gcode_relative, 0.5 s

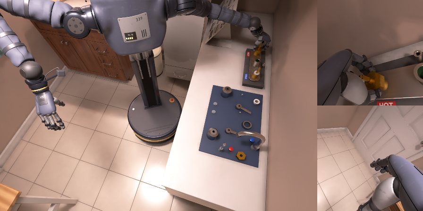R 351 -409 323, 0 0 -100, 100 0 0, 96, tips 15 -12 123, 21 106 124, 4 106 125, -13 107 122, -28 104 102. L 32 783 88, 0 0 -100, -17 -99 0, 34, tips 18 -19 124, 24 -69 125, 5 -67 125, -10 -41 57, -21 -40 52. Base. Camera 800 -1 1011, -49 3 -87, 21 97 -8

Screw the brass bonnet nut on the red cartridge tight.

T2 G91 G1 X0.0 Y0.0 Z0.0 A-0.1 B-0.3 C-11.8 S18.7
T2 M100 (thumb) -3.1 -1.0 -0.8
T2 M100 (middle) 0.2 -0.9 0.4
T2 M100 (ring) -0.9 -1.0 -1.2
